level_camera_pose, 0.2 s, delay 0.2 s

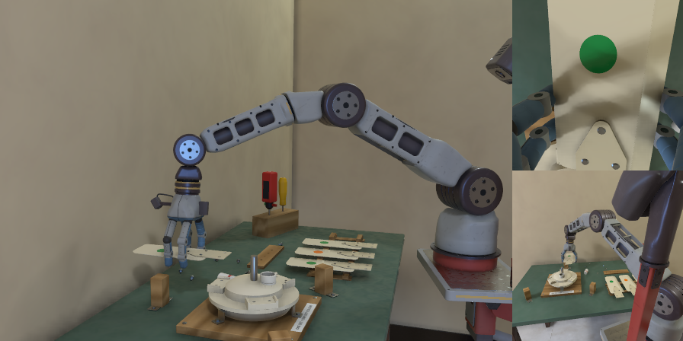R -167 356 1158, -5 99 -11, 27 12 95, 76, tips 18 -42 148, 18 51 147, -18 50 147, -18 -42 148. Base. Camera 1264, 0 13 99, 100 0 0
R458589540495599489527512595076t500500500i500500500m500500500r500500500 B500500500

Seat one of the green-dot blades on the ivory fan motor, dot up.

R451593532494599488527513595062t500506500i500495500m500497500r500504500
